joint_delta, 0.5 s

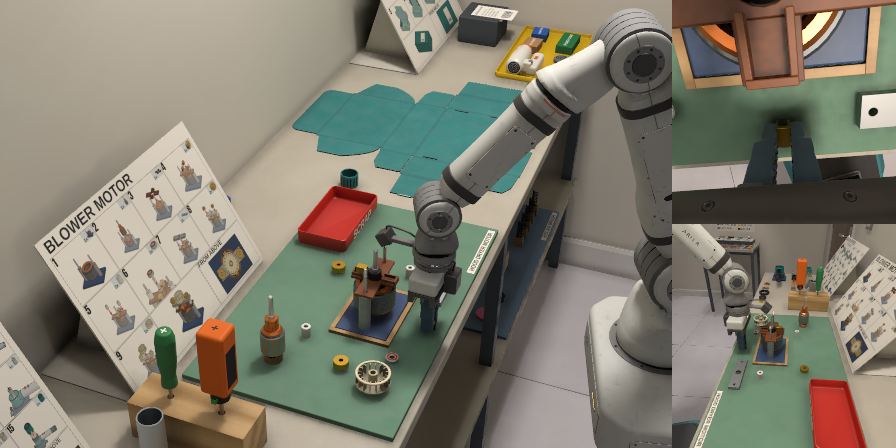R joints -9 14 127 0 39 24, 453 65 29, 1 0 -100, -25 -97 0, 11. Torso joints 344. Camera 421 1345 1067, 12 -82 -55, -99 -14 0

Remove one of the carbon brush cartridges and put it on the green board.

R500503498500504500512
